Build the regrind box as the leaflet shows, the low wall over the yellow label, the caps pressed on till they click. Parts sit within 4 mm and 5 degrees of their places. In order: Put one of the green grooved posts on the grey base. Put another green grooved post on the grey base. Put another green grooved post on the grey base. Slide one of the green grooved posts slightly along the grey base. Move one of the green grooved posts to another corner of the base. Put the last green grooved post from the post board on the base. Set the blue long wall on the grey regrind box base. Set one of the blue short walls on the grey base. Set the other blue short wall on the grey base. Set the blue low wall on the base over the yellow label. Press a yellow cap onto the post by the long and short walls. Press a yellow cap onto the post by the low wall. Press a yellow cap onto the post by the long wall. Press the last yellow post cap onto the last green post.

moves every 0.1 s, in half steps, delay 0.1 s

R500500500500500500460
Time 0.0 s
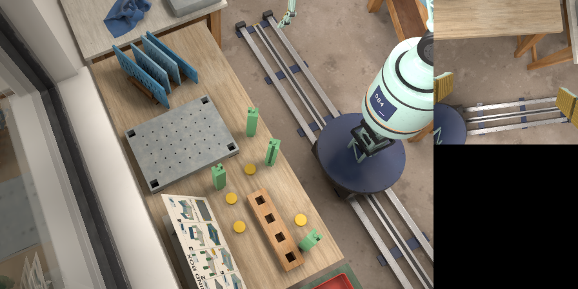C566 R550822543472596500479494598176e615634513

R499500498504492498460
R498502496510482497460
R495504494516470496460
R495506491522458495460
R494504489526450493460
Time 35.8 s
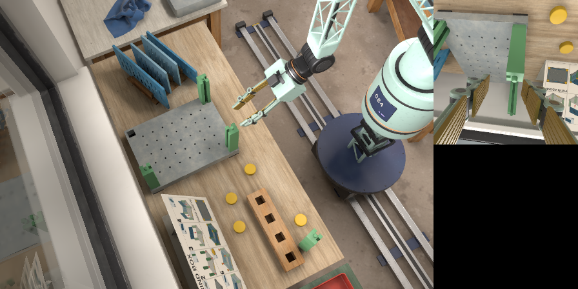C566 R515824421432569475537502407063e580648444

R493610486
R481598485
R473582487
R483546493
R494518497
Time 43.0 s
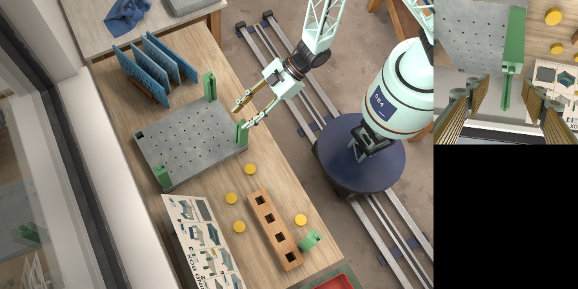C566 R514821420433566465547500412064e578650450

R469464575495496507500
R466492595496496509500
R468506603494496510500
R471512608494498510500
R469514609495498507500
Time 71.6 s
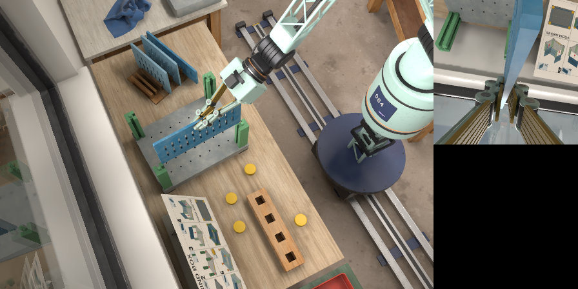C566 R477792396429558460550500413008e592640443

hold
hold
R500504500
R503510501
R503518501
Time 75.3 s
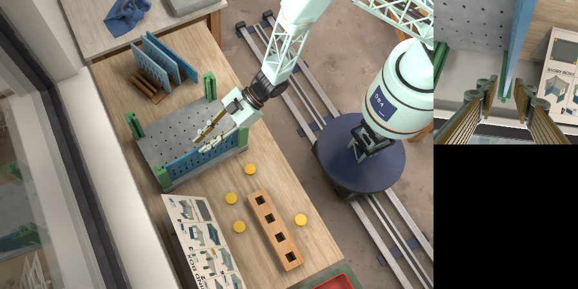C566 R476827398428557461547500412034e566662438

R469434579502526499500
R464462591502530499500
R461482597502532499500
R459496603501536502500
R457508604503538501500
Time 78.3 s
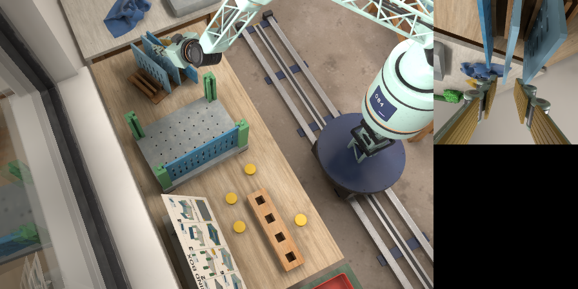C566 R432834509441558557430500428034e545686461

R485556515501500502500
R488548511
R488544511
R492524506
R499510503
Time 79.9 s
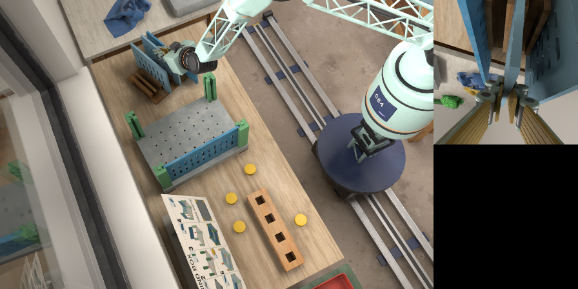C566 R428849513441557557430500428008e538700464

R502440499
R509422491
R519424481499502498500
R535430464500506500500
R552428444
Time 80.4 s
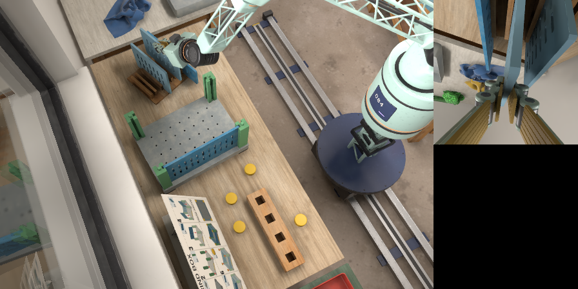C566 R431835510442558557430500429008e544689463

R559430431503508501500
R562434429502510499500
R560440426501512497500
R560444421501512497500
R561448418501512497500
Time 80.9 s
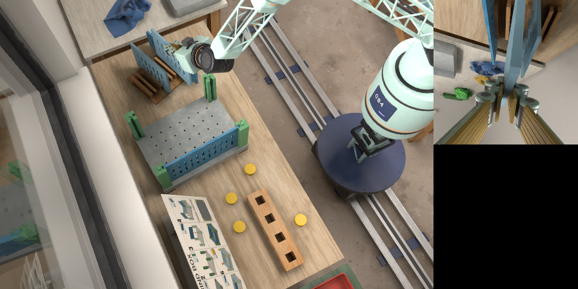C566 R448816490445557561425500434008e559669447

R561448418502512499500
R564450419502512499500
R564454419500512500500
R566456420500512500500
R572456422502512499500
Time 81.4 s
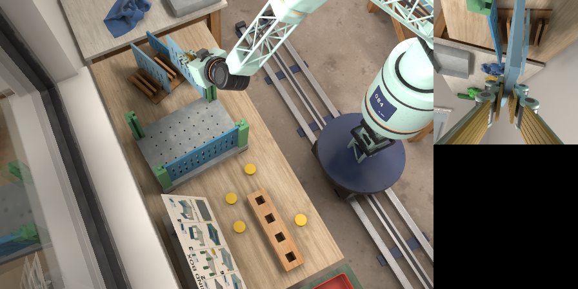C566 R464804470451557566420499440008e571659432

R574456425502510499500
R577458428499510498500
R582458432499510498500
R586460435501512497500
R586468439502510499500
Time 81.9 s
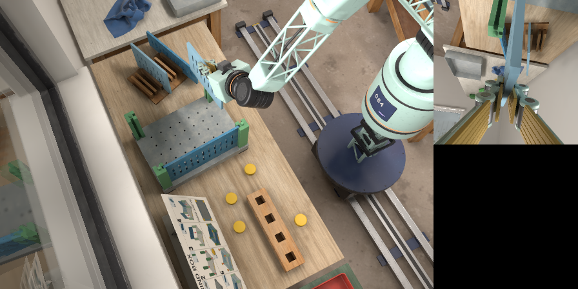C566 R483794453455557569416499446008e583651422

R581478448502508499500
R561498466
R535518481
R512522494
hold
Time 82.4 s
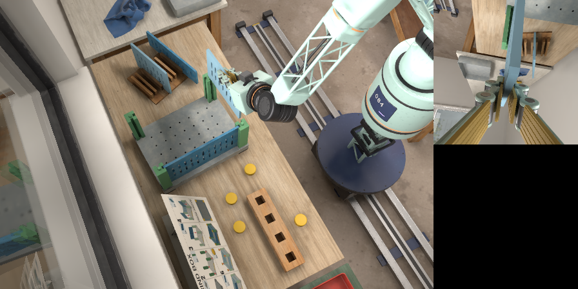C566 R498793444458556571414500449008e592647414

hold
R500498500497500499500
hold
hold
R501506497
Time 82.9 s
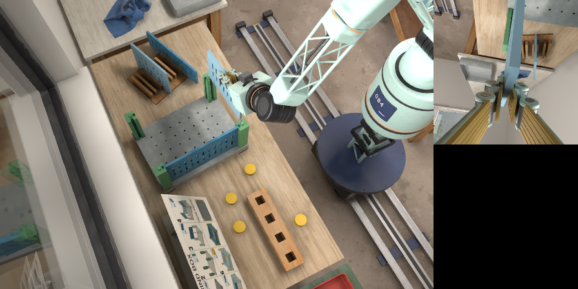C566 R498793443459558571414500449008e592647415

R501514497
R500520500
R500522500
R500524500
R502530499
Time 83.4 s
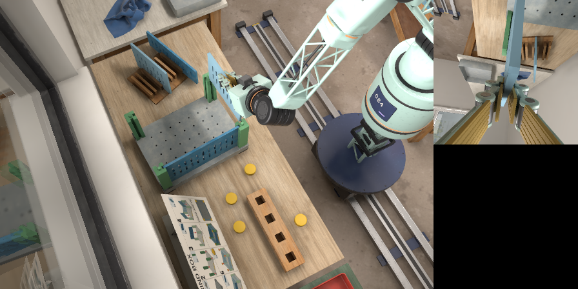C566 R498798443459557571414500450008e590649413

R500548500
R500566500
R499584498
R502596499
R502602499
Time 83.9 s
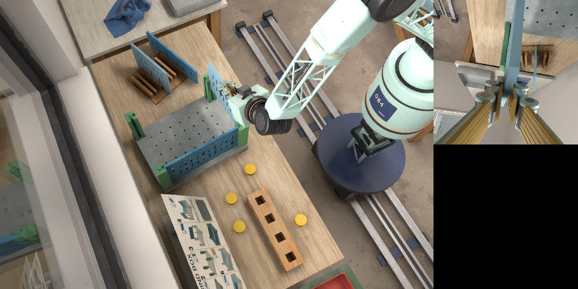C566 R498817443459557571414500450008e578662407

R502598499
R502586499
R500572500
R500554500
R500536500
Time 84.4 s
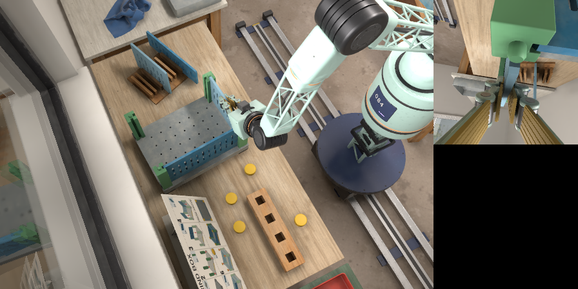C566 R498837443459557571414500450008e567676401

R502518499
hold
hold
hold
R500504500499500498523
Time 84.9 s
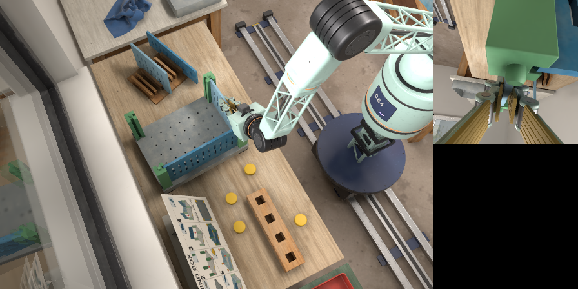C566 R498840443458557571414500449008e565680400

hold
hold
hold
hold
hold
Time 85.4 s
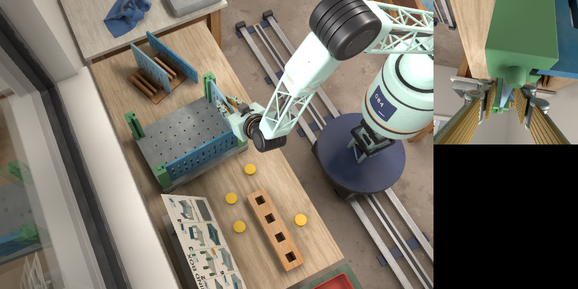C566 R498841443459557571414500449032e565680400

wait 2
R499468503500500500503
R494434510
R480414531498498501500
R462424549500496500500
R442444566500494500500
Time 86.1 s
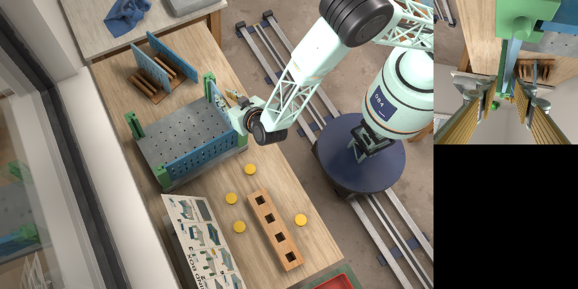C566 R495828447458558570414500448035e571668409

R430462573500492500500
R418482577500490500500
R414496572501490502500
R411510567502488504500
R407516564502486504500
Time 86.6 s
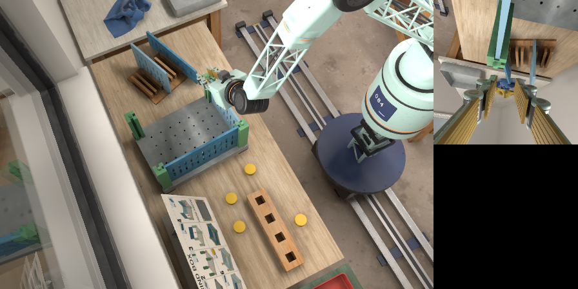C566 R478821464455559567417501444035e567666424

R406520558500486504500
R405522556499486503500
R403524551499486503500
R401524552500486504500
R402524549500486504500
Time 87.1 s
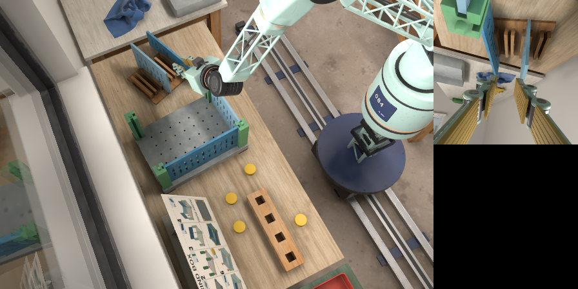C566 R453826479449559563423501436035e556675438

R403522551500486504500
R402516554500488504500
R406514554499488503500
R427516545
R452518534
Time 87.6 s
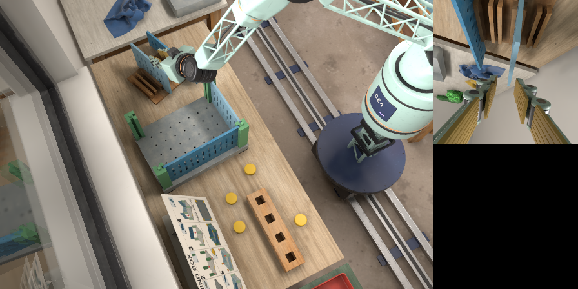C566 R426831494444558559428502430035e544688451

R476514515
R491506505500496504500
hold
hold
R493526504
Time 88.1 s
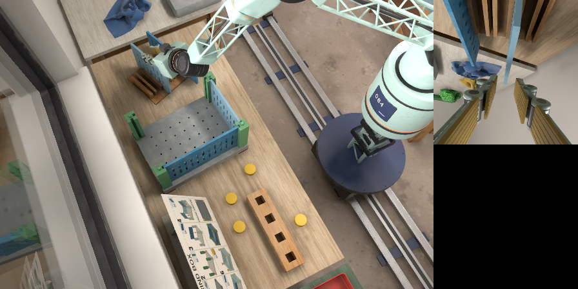C566 R422833498442558558430500429035e543690454

R487550509501498502500
R482564514
R487558514
R487548514
R489544510
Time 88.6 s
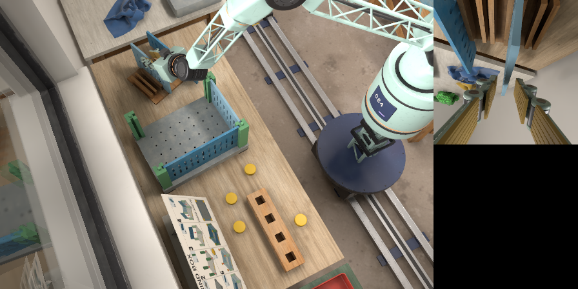C566 R419845500441557557430500428035e537702455

R493526508
hold
R500500500
hold
R499500498500500500466
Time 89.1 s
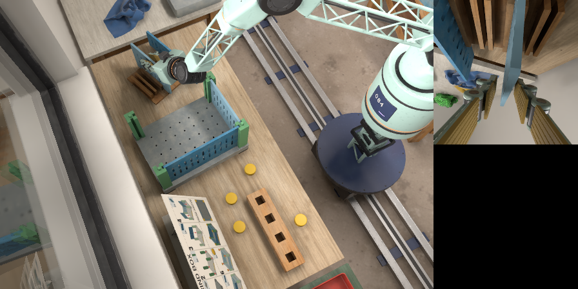C566 R418849502441557557430500428035e535705456

hold
hold
hold
hold
hold
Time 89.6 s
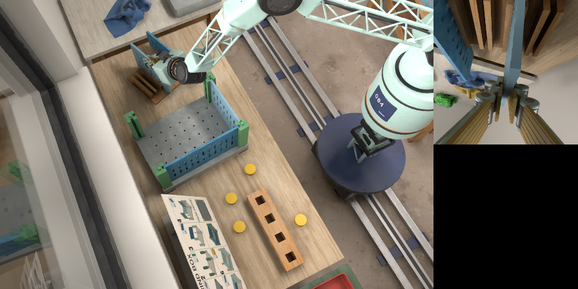C566 R417849501441557557430500428009e535705456

hold
hold
R500468500
R502438499
R502422487
R501430472497500499500
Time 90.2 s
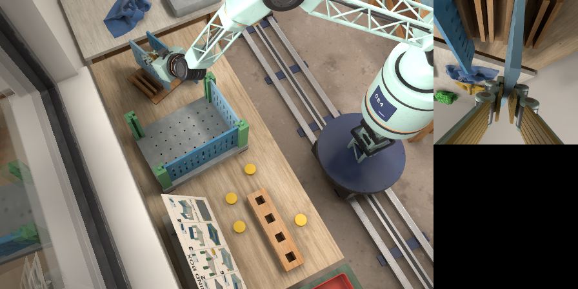C566 R418841501441557557431500428008e537701456

R504438444
R510434420
R512436403
R514438402502502499500
R516440401502504499500
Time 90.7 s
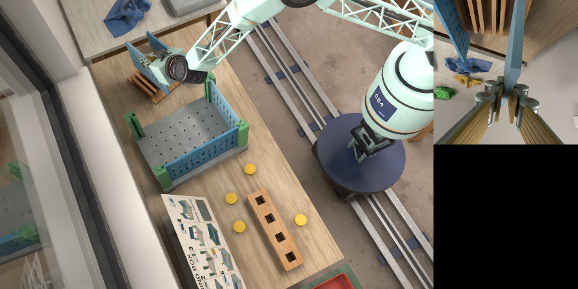C566 R420825483441557556431499428008e545688447

R515440400500506500500
R513442400500508500500
R514440402501510502500
R513442400501512502500
R512444399501512502500
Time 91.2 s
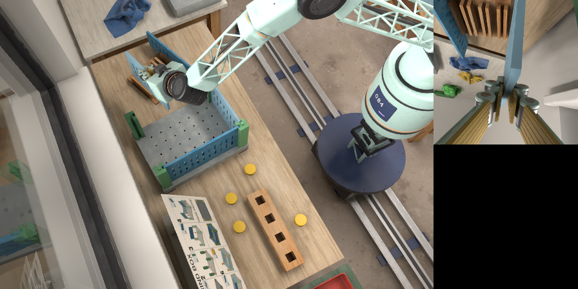C566 R424810458444557560426499432008e553680430

R509448396500512500500
R506450395501512502500
R503454394501514502500
R500458392504514503500
R495462392504514503500
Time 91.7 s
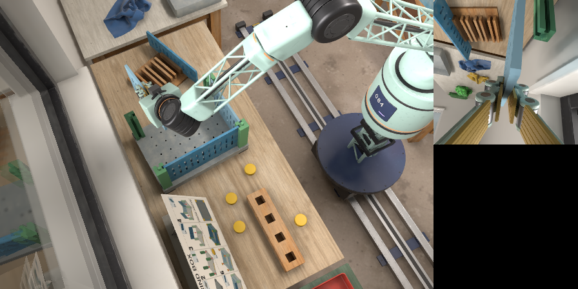C566 R426797431453558566418500442008e558681414

R492468389502512504500
R487478389502508504500
R485486395502504504500
R485504420503502505500
R489520449
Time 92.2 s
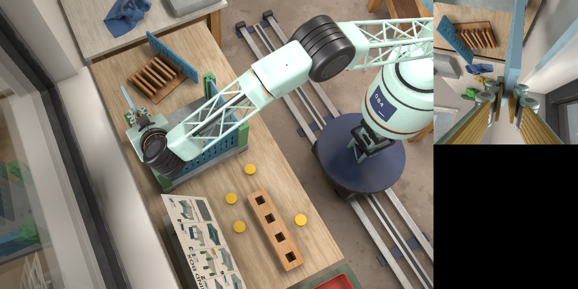C566 R424791401460558571413501451008e555699394

R493520479
hold
hold
hold
R498506501499500498500
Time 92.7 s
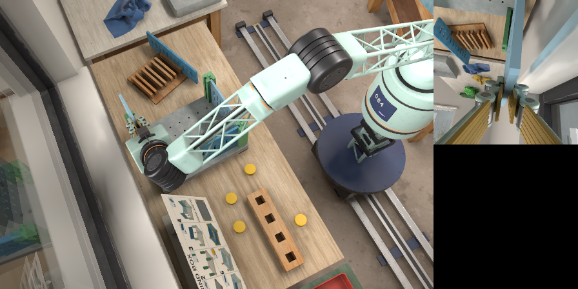C566 R423793399458557571414499450008e555702392

R496512502
R496518502
R498522501
R500526500
R500532500
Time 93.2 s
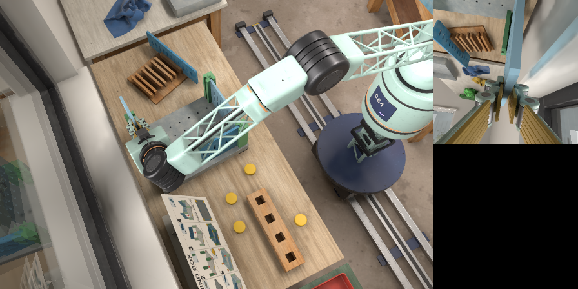C566 R422798399459557571414500450008e553704392

R502546499
R502562499
R500584500
R500598500
R500604500
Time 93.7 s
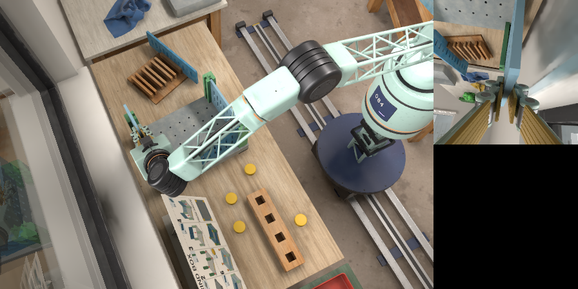C566 R422814399459557571413500450008e551711390

R500598500
R502588499
R500572500
R500554500
R500536500
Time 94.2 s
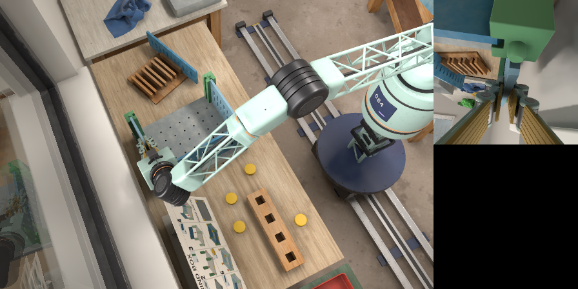C566 R422837399459557571413500450008e546726387

R500518500
R500504500
hold
hold
R500504500499500498523
hold
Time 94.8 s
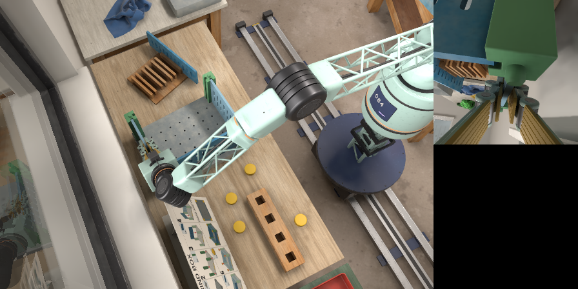C566 R422840399458557571414500450008e545729387

hold
hold
hold
hold
hold
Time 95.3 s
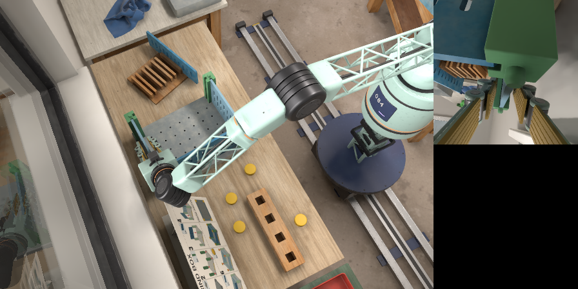C566 R422841399459557571414500450032e545729387

hold
R499468503500500500503
R500434509
R503410528
R503414548496500497500
R501432576494498497500
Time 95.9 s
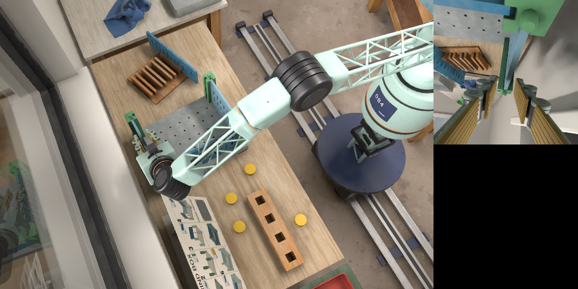C566 R423825404458557570414500449035e548716392

R504450597493496495500
R507478607492494493500
R508494611489494492500
R510508610488494490500
R512516609488492490500
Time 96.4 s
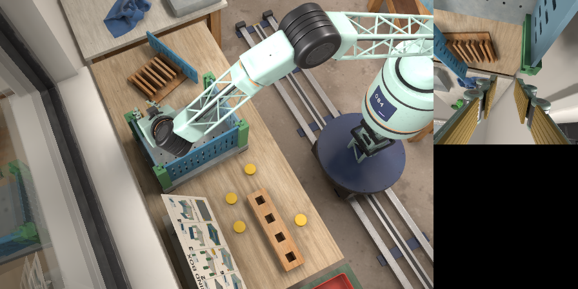C566 R424819428457563564417499444035e549698407

R513524606488492490500
R518524608486492491500
R518528603486492491500
R523532603487492489500
R523534603487492489500
